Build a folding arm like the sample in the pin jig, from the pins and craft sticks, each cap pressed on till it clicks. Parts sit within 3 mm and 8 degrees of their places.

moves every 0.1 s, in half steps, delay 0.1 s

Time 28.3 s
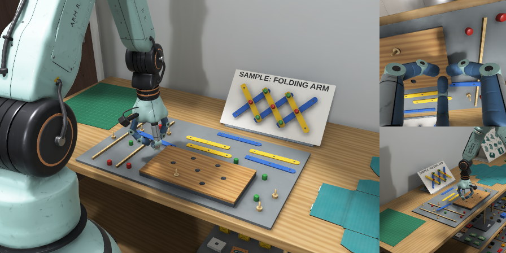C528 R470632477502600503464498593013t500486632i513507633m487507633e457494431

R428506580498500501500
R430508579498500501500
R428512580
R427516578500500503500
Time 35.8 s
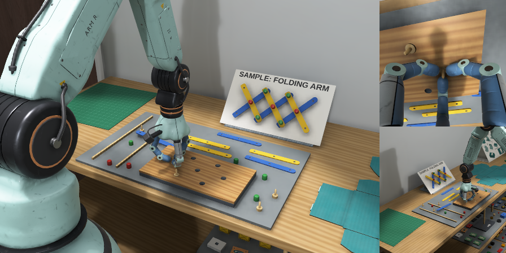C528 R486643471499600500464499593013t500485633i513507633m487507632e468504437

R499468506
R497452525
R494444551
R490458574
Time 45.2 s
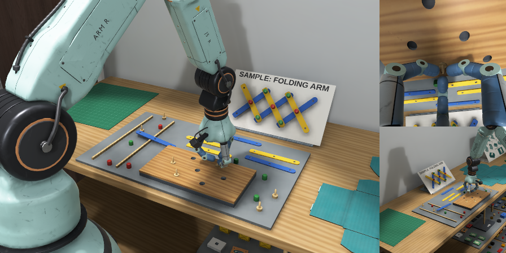C528 R517639467506599510464493593013t500486632i513508632m488507632e480504428

R555464456494500502500
R572490443494500505500
R577506436494500505500
R577514436492500503500
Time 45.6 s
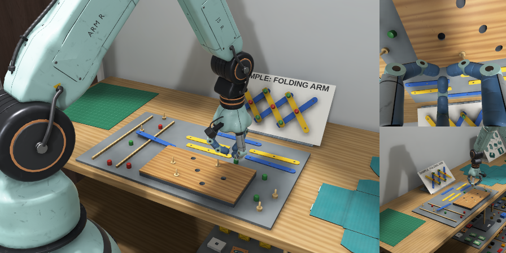C528 R527631458504600507464495593013t500486632i513508632m488507632e483500421

R575520440492500503500
R567524447492500503500
R558526451494500502500
R541524465
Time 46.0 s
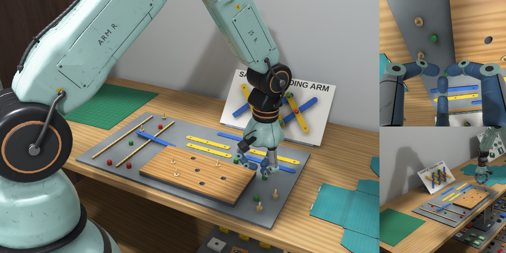C528 R543635445501600502464499593013t500486632i513508632m488507632e493506417

R525522477497500500500
R514516489
hold
R500500500500500500500
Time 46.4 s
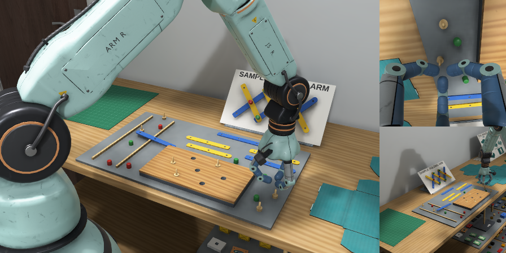C528 R550639439500600500464500593013t500486632i513508632m488507632e499511416

hold
hold
R502514496
R502528493
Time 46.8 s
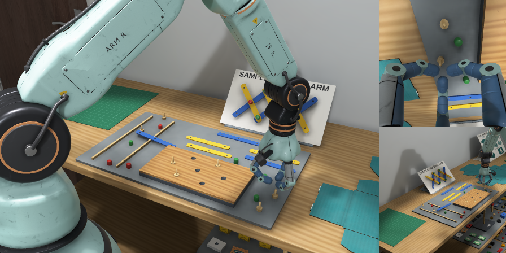C528 R550640439500600500464500593013t500486632i513508632m488507632e499511416

R501532494
R500526497
R500518500
R498512501
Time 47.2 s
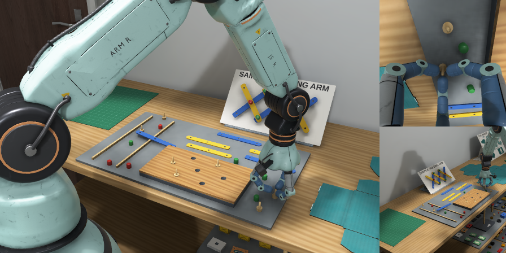C528 R550646438500600500464500593013t500486632i513508632m488507632e501515416

hold
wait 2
Rt500505500i496497500m504498500
hold
Rt500505500i496497500m504498500
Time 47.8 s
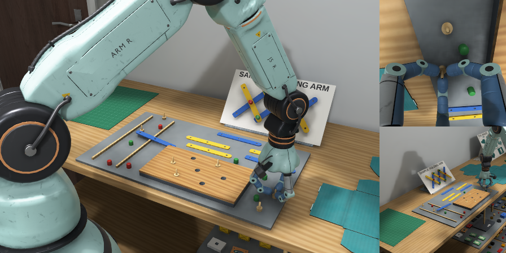C528 R550647438500600500464500593012t500487632i512507633m488507632e502516417

Rt500504500i496497500m504497500
Rt500504500i496498500m504497500
Rt500500499i499500499m501499499
Rt500502498i496498497m503498497
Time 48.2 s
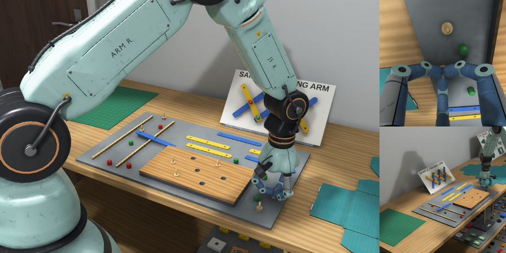C528 R550647438500600500464500593002t500492633i508504633m492505633e502516417

Rt500503497i496498495m504498495
R500496500t500503498i496498497m504498497
R500490500
R494482502
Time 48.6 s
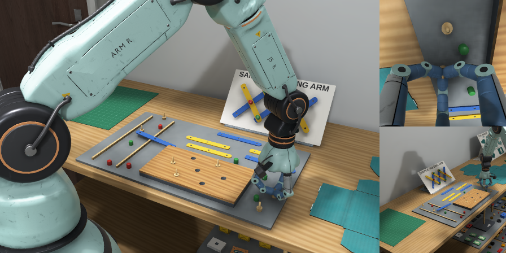C528 R550646438500600500464500593001t500492632i508504632m493504632e502515417

R487474506
R468470515
R444468526
R421474535
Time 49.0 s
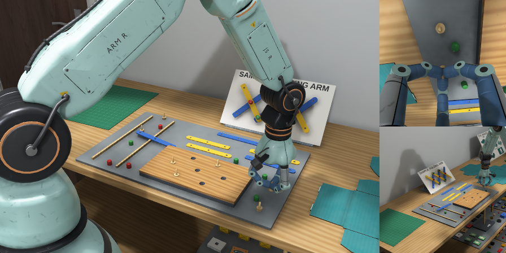C528 R547641440500600500464500593001t500492632i508504632m492504632e498511417

R411484540
R413494538
R423502535
R441510526
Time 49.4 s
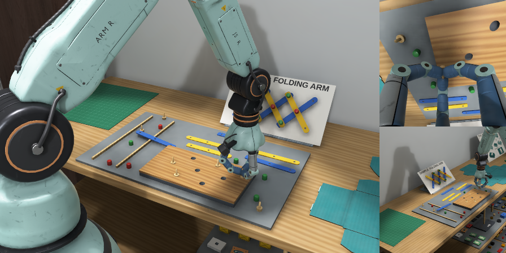C528 R528638448500600500464500593001t500492632i508504632m492504632e487504421

R462516517
R481514508
R494506502
hold
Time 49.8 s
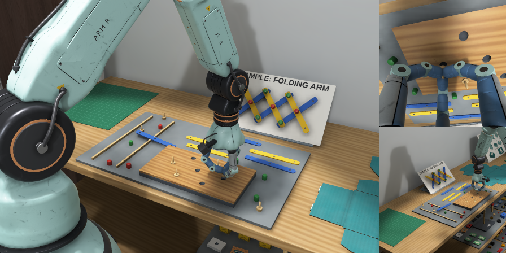C528 R519640452500600500464500593001t500492632i508504632m492504632e484504424

hold
R500506500
R502510499
R502510499
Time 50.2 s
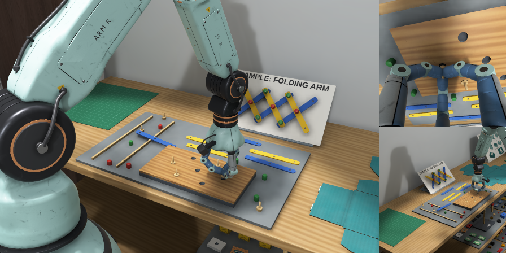C528 R519641452500600500464500593001t500492632i508504632m492504632e484504424

R500510500502500499500
R500512500
R500510500
hold
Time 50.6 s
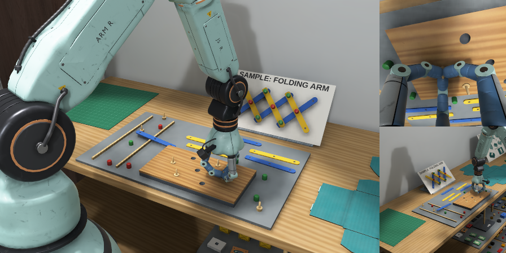C528 R519644452500600500464500593001t500492632i508504632m492504632e486505425

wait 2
Rt500501499i499499499m502499499
Rt500500499i499500500m501500500
Rt500498500i502501500m498501500
Rt500496500i504502500m496502500
Rt500495500i504502500m496502500
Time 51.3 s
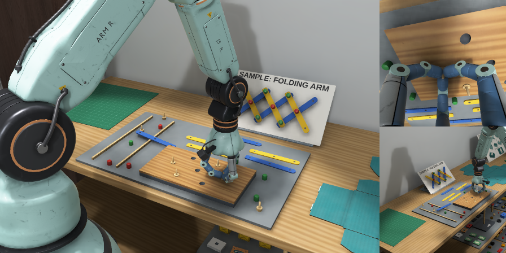C528 R519644452500600501464500593004t500490632i509505632m491505632e486506425

Rm497502500
Rm498501500
Rt500499501i501501500
R500498500t500499501
R500496500
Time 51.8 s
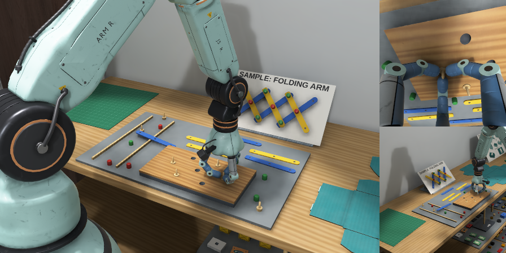C528 R519644452500600501464500593013t500486632i513507632m488507632e486506425

R500488500
R500472500
R512462486
R533458458
